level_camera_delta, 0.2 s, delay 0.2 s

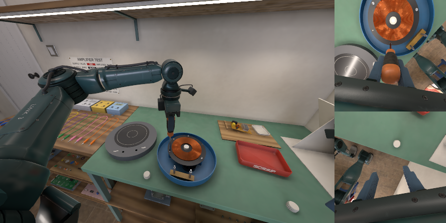R 410 311 116, 1 100 -1, 95 0 32, 56. L 11 276 358, -1 100 1, 14 1 -99, 29. Base. Camera 486, 0 51 86, 100 0 0

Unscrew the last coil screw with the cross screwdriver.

R500500500 L501503499500388500471 B500500500
